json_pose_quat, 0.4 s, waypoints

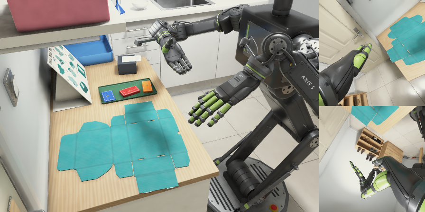R 446 27 1181, 4 92 39, -20 39 -90, 96, tips 15 -12 123, 21 106 124, 4 106 125, -13 107 122, -28 104 102. L 410 324 1125, 0 0 -100, -100 0 0, 29, tips 55 -104 74, 27 -143 97, 4 -153 102, -18 -145 97, -39 -121 88. Base. Camera 745 836 1589, -22 -78 -59, -96 30 -3
{"right": {"position": [0.446, 0.027, 1.181], "rotation": [0.831, -0.546, 0.073, 0.070], "gripper": 0.096, "thumb": [0.015, -0.012, 0.123], "index": [0.021, 0.106, 0.124], "middle": [0.004, 0.106, 0.125], "ring": [-0.013, 0.107, 0.122], "little": [-0.028, 0.104, 0.102]}, "left": {"position": [0.410, 0.324, 1.125], "rotation": [0.002, 0.707, -0.707, 0.000], "gripper": 0.029, "thumb": [0.055, -0.104, 0.074], "index": [0.027, -0.143, 0.097], "middle": [0.004, -0.153, 0.102], "ring": [-0.018, -0.145, 0.097], "little": [-0.039, -0.121, 0.088]}, "base": [0.000, 0.000, 0.000]}

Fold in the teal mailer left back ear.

{"right": {"position": [0.531, -0.017, 1.227], "rotation": [0.820, -0.213, 0.472, 0.242]}, "left": {"position": [0.410, 0.324, 1.126], "gripper": 0.030, "thumb": [0.056, -0.104, 0.074], "middle": [0.005, -0.153, 0.102], "ring": [-0.017, -0.145, 0.098], "little": [-0.040, -0.124, 0.084]}}
